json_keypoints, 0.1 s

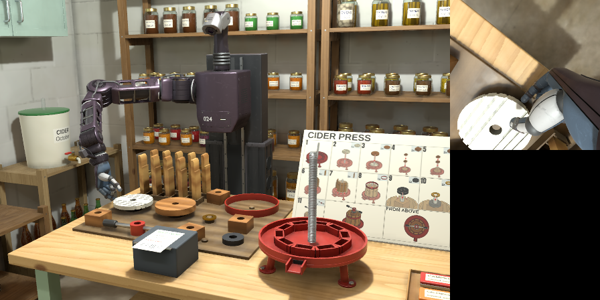R 488 -198 51, 9 86 -50, -5 -50 -87, 17, tips 12 19 105, 12 59 106, 5 37 62, -9 34 55, -18 33 50. Base. Camera 1745 731 526, -90 -39 -22, -39 92 -2
{"arm": {"points": [477.5, -301.7, 110.9, 488.7, -189.2, 66.8, 486.9, -207.3, 35.2], "thumb": [12.0, 18.8, 104.8], "index": [12.5, 59.2, 105.5], "middle": [5.3, 36.7, 62.2], "ring": [-8.5, 33.8, 55.4], "little": [-18.0, 32.5, 50.1]}, "base": [0.0, 0.0, 0.000]}

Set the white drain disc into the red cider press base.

{"arm": {"points": [476.2, -300.1, 101.4, 487.4, -187.6, 57.3, 485.6, -205.7, 25.6], "thumb": [11.9, 19.5, 104.2], "index": [12.3, 59.4, 105.5], "middle": [5.2, 36.5, 61.8], "ring": [-8.8, 33.9, 55.5], "little": [-17.8, 32.5, 50.1]}}
